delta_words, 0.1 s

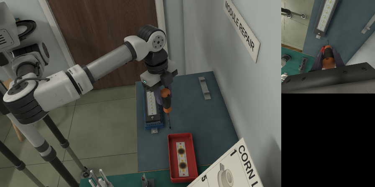R -15 593 569, 7 99 -8, 78 0 63, 32. Camera 759, -11 70 71, 99 16 0

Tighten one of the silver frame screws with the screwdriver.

R left 1 down 5 away 1 tipaway 2 tipleft 2 close 5
